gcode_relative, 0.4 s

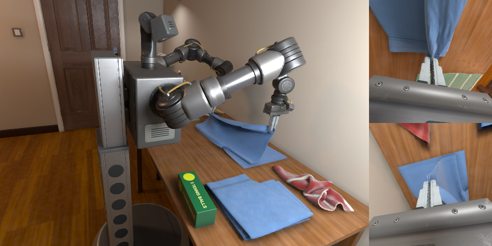R 587 -197 946, -1 0 -100, -100 0 1, 3. L 511 233 870, -30 -1 -95, -95 -1 30, 5. Base. Camera -173 -867 1353, 38 83 -41, 92 -39 6

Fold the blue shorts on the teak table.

T1 G91 G1 X37.9 Y0.5 Z-49.8 A0.0 B0.0 C0.0 S1.3
T2 G91 G1 X21.8 Y0.1 Z-27.1 A0.0 B6.0 C-0.2 S4.0
